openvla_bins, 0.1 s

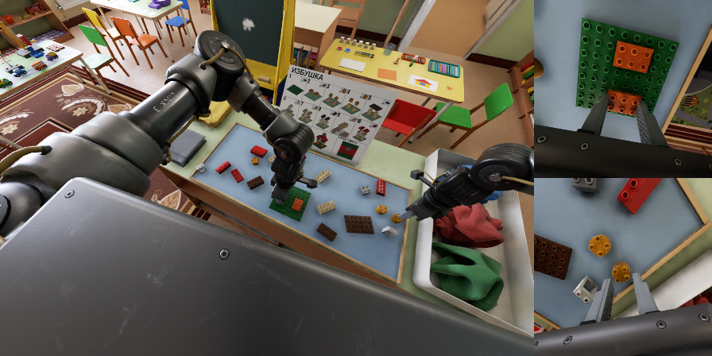R 481 123 613, 1 50 87, 85 -46 26, 29. L 59 67 674, 0 49 87, -44 78 -44, 41. Base. Camera 668, 0 -49 -87

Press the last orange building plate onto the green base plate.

128 128 128 128 128 128 68 128 128 128 128 128 128 72 128 128 128
